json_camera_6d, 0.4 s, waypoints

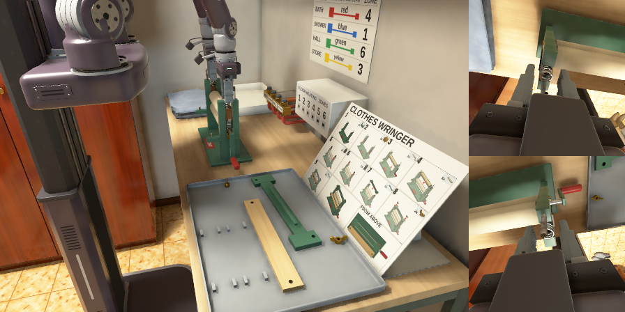R -24 -203 1096, 3 88 47, 23 45 -86, 38. L -93 -340 1352, 4 88 48, 23 46 -86, 38. Base. Camera 592, -3 -88 -47
{"right": {"position": [-0.024, -0.203, 1.096], "rotation": [0.972, -0.133, 0.193, 0.233, 0.449, -0.863], "gripper": 0.038}, "left": {"position": [-0.093, -0.340, 1.352], "rotation": [0.971, -0.142, 0.190, 0.235, 0.455, -0.859], "gripper": 0.038}, "base": [0.000, 0.000, 0.000]}

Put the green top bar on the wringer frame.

{"right": {"position": [-0.045, -0.210, 1.047], "rotation": [0.922, -0.204, 0.329, 0.386, 0.421, -0.821], "gripper": 0.038}, "left": {"position": [-0.095, -0.388, 1.315], "rotation": [0.997, -0.066, 0.048, 0.074, 0.471, -0.879], "gripper": 0.038}, "base": [0.000, 0.000, 0.000]}
